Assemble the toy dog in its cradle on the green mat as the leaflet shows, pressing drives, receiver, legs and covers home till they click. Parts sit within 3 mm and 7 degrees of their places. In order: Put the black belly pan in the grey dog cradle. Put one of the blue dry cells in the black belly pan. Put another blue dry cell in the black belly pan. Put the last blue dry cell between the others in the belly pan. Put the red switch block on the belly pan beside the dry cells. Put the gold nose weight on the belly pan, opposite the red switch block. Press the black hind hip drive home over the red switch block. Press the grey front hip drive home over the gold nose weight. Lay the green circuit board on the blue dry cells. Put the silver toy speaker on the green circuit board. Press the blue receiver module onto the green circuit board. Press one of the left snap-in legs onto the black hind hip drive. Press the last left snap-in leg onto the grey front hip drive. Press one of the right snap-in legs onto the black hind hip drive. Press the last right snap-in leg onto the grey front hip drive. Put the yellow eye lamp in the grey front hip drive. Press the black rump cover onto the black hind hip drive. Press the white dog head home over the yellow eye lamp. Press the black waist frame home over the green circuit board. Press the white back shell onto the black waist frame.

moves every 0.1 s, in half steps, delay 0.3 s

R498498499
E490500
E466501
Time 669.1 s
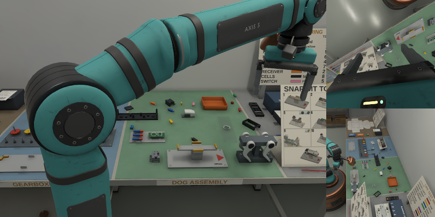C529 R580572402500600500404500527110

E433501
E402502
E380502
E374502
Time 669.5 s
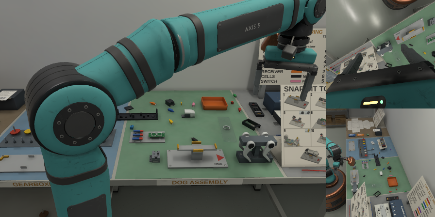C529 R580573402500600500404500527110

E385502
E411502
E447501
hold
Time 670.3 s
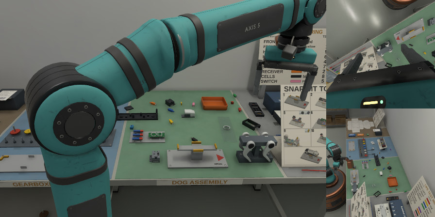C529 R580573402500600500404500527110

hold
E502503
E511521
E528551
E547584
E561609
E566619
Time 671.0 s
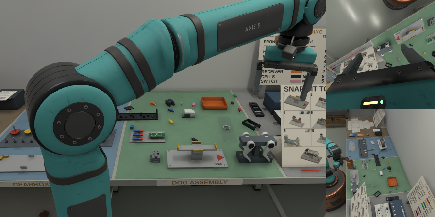C529 R580573402500600500404500527110

E561609
E546582
E526548
hold
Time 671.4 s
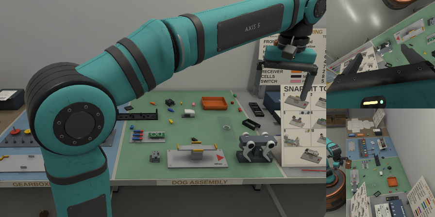C529 R580573402500600500404500527110

hold
hold
hold
hold
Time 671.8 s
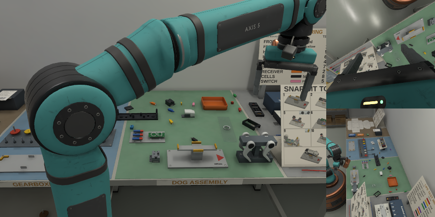C529 R580573402500600500404500527110

hold
R501492510500502500460
R507488525500508500460
R516490550500520500460
R523494570500532500477
R526496586500548500500
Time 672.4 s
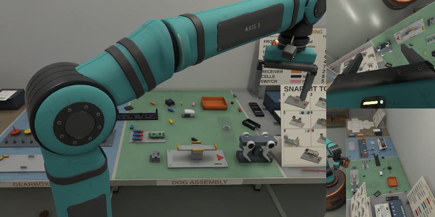C529 R580572403500600500404500528089

R530496593502558499500
R530496594502566499500
R529498593502568499500
R529498589500572500500
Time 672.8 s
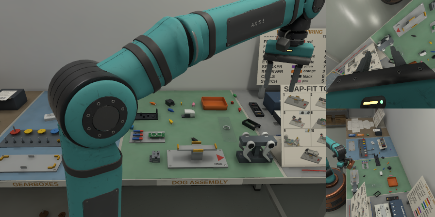C529 R585571416500600499412500548055

R527498585500572500500
R527498584500574500500
R524498582501574498500
R526498579501576498500
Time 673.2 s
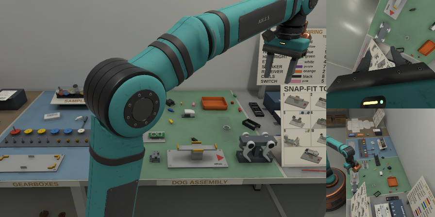C529 R591571433500600500441500581055

R525498579500576500500
R526498577500576500500
R525498577500576500500
R524498575502576500500
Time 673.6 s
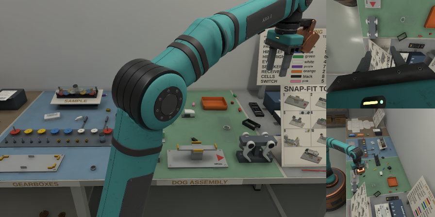C529 R596571448500600500485500599055

R523498577502576500500
R523502579500576500500
R524506579500574500500
R524514580500574500500
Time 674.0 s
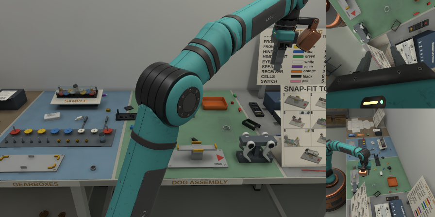C529 R601571462500600500532500595055

R526520580500572500500
R526530582500572500500
R526540583500570500500
R527552584500566500500
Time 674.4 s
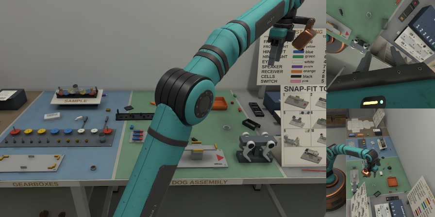C529 R606573477500600500572500569055

R528564583500562500500
R527580582502556501500
R524594580502550501500
R524608576500540500500
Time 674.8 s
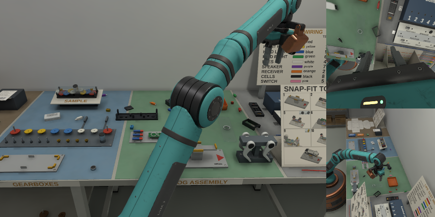C529 R611581492500600500595500533055

R522622571500532500500
R520634563
R515640552
R511642540
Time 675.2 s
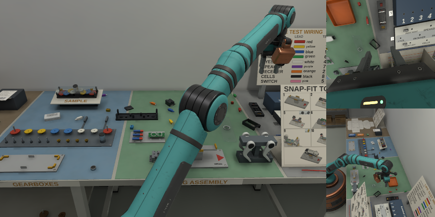C529 R617599507500600500600500503055

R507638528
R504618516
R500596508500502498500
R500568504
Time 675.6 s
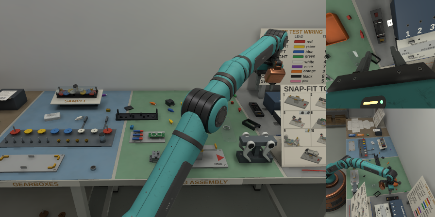C529 R620625517500600500600500498055

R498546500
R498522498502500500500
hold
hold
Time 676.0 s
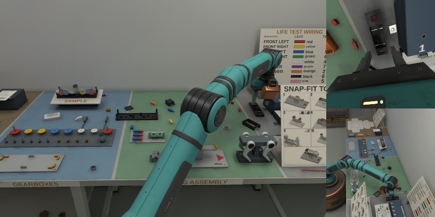C529 R620643519500600500600500497055

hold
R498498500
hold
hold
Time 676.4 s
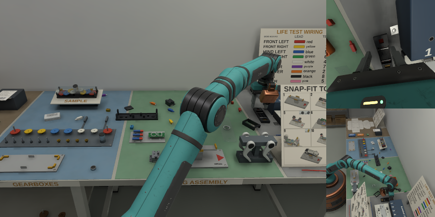C529 R620645518500600500600500497055

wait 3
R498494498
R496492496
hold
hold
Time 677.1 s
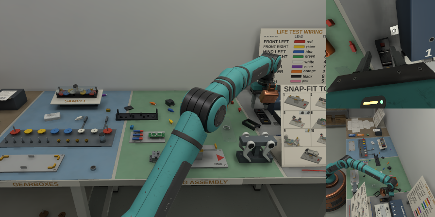C529 R620645519500600500600500497055

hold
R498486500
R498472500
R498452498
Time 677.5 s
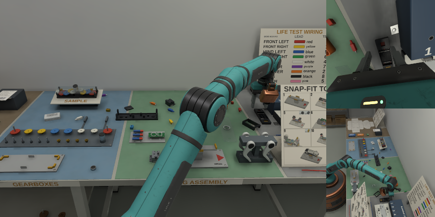C529 R620644518500600500600500497055

R498444498
R498448498
R498460498
hold
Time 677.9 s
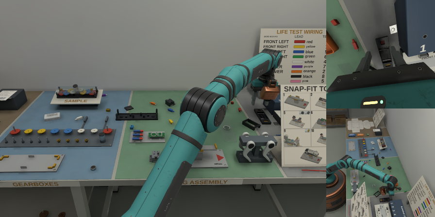C529 R620638518500600500600500497055

hold
hold
hold
hold
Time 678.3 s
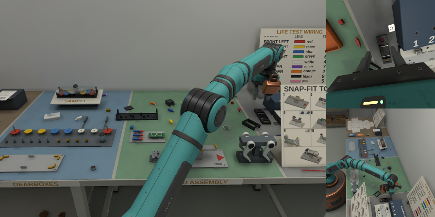C529 R620633518500600500600500497055

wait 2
R498488498500496500500
R500482498500488500500
R500482496500472500500
R500488496500454500500
R500494496500436500500
R500494498500424498500
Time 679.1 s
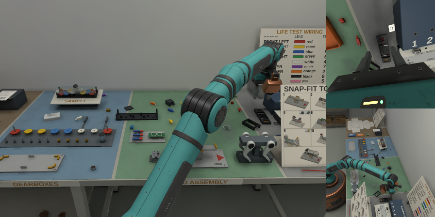C529 R621631518500600500600500504055

R499496498500418498500
R499494497501418498500
R499496497500416500500
R500496497500416500500
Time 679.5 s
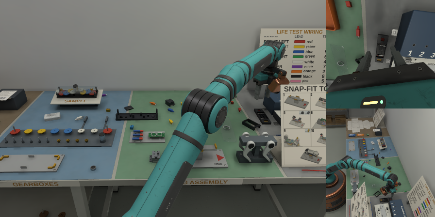C529 R621631518500600500588500547055

R498496496500416500500
R497496497500416500500
R498496497500416500500
R499496498500416500500
